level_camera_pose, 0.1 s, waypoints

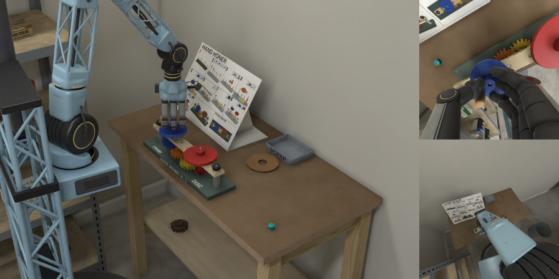R -137 1174 2013, -2 100 -1, 7 -1 -100, 20, tips 0 -21 176, 30 11 176, 0 23 179, -30 11 176. Base. Camera 1321, 0 53 85, 100 0 0
R466794753498600499507499400020t500500500i500500500m500500500r500500500 B500500500

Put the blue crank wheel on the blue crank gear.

R466794753497600500457499410006t500510496i500501500m500483494r500501500
